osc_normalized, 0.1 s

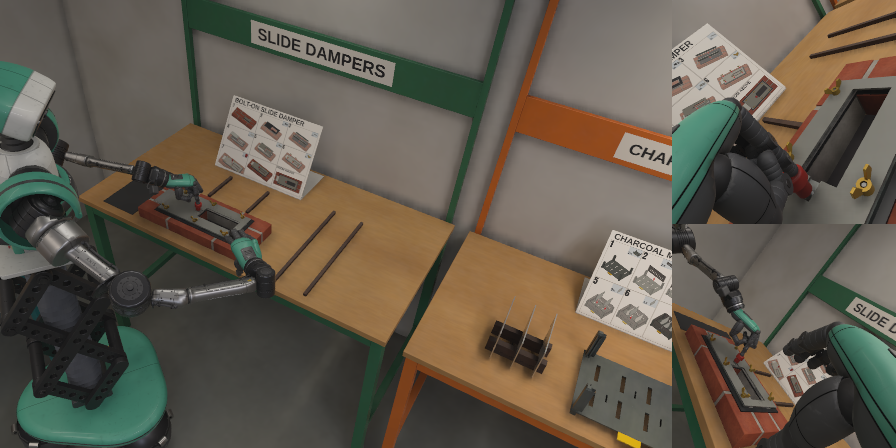R 471 -302 240, -1 65 -76, 0 76 65, 96, tips 15 -8 124, 21 102 125, 4 103 125, -13 103 121, -27 98 105. L 485 147 100, 35 -13 -93, -93 7 -36, 0, tips 21 -44 80, 17 -49 125, 6 -44 74, -10 -40 66, -23 -38 60. Base. Camera 120 -1430 1397, 39 64 -66, 88 -46 8

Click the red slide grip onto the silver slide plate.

[0.000, 0.000, 0.000, 0.000, 0.000, 0.000, -1.00, 0.000, 0.000, 0.000, 0.000, 0.000, 0.000, 0.000, 0.000, 0.000, 0.000, 0.000, 0.000, 0.000, 0.000, 0.000, 0.000, 0.000, -0.009, 0.000, 0.000, 0.000, 1.00, 0.000, 0.000, 0.000, 0.007, 0.006, -0.001, 0.000, 0.000, 0.000, 0.000, 0.000, 0.000, 0.000, 0.000, 0.000, 0.000, 0.000, 0.000]
